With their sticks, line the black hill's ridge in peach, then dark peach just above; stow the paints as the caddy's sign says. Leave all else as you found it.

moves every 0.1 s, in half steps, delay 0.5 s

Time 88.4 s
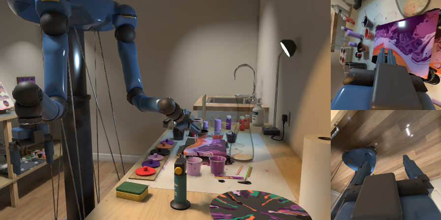C509 R396576447500600500441500419094e384539523 L540576565565561545485569429009e460537607

L496500494497508501500
L495500496497510501500
L493500495497510501500
L494500494496510501500
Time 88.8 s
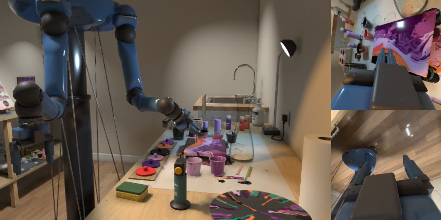C509 R396576447500600500441500419094e384539523 L539576564566562543483568429009e460537608

L493500495496510501500
L493500495497510501500
L491500495497512501500
L491500495497512501500
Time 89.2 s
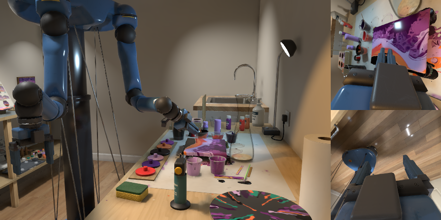C509 R396576447500600500441500419094e384539523 L538576563568562538478568430009e458538610

L491500495497514501500
L491500497497514503500
L491500497497514501500
L491500497497512501500
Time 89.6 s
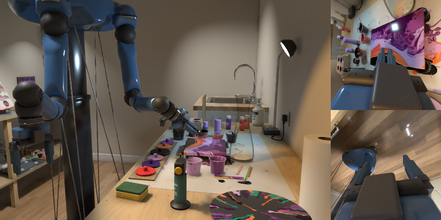C509 R396576447500600500441500419094e384539523 L536576562571563532472567431009e456539613

L491500497497512501500
L491500497497512503500
L490500498497512501500
L490500498497512501500
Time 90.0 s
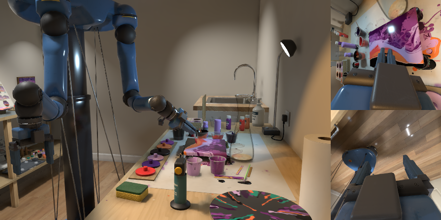C509 R396576447500600500441500419094e384539523 L534575561574564524465566433009e453540617

L492500499497512501500
L492500497497510503500
L492500497499508504500
L492500497499508502500
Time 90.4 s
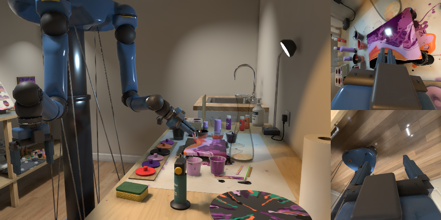C509 R396576447500600500441500419094e384539523 L532575560575564516458565436009e451541621

L492500497497508501500
L492500497497506501500
L492500497497504501500
L493500495499504504500
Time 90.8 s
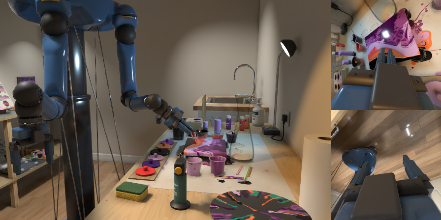C509 R396576447500600500441500419094e384539523 L530575560576565509453564439009e449542625

L495500496
L495500496497502501500
L495500496
hold
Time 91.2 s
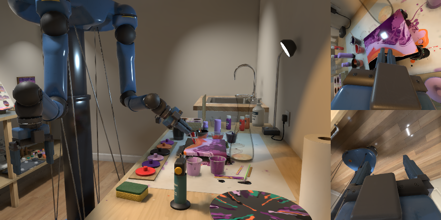C509 R396576447500600500441500419094e384539523 L529575559576565504449563441009e447542628

hold
hold
L499500497497500501500
L498500495496500501500
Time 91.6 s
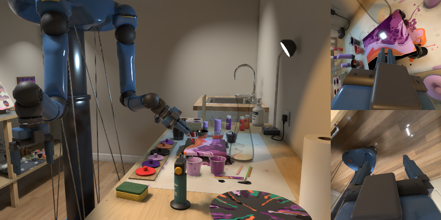C509 R396576447500600500441500419094e384539523 L528575559576565503448563442009e447542628

L496500494
L495500496497498501500
L497500497497496503500
L498500495497496503500
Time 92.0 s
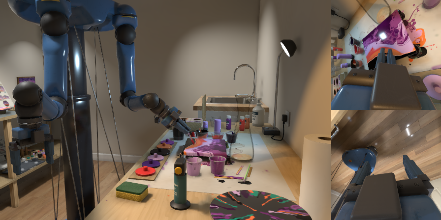C509 R396576447500600500441500419094e384539523 L527575558576565503448562442009e447542628

L498502495499496502500
L498502495499494502500
L498500493497492503500
L498500493497494503500
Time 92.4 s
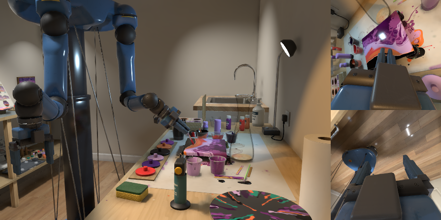C509 R396576447500600500441500419094e384539523 L526575557575566502449561440009e447542628

L501500492497494503500
L501500492497494501500
L501500492497494501500
L500500494497494501500
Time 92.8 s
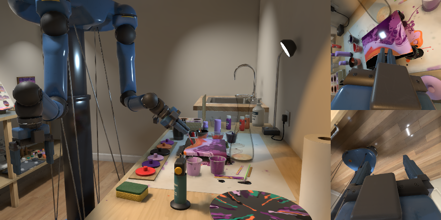C509 R396576447500600500441500419094e384539523 L526575557575566505451561438009e448542626

L500500494497496503500
L500500494
L500500494
L498500493497500501500
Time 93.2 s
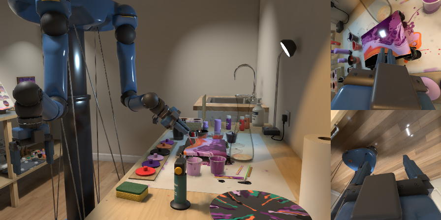C509 R396576447500600500441500419094e384539523 L526574555574566508453560435009e449542623

L498500493
L498500493497502501500
L498500495
L495500496495504502500
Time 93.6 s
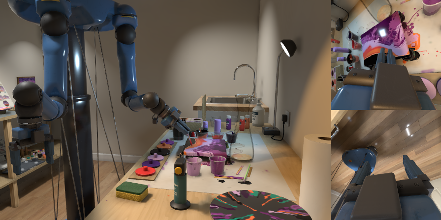C509 R396576447500600500441500419094e384539523 L526574554573567510455559433009e450541621

L495500496
L495500496
L493500495497502501500
L493500495
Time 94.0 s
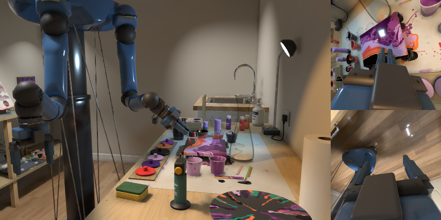C509 R396576447500600500441500419094e384539523 L526574552573567509454559433009e450541620

L495500496497502503500
L495500496
L495502496
L495502496
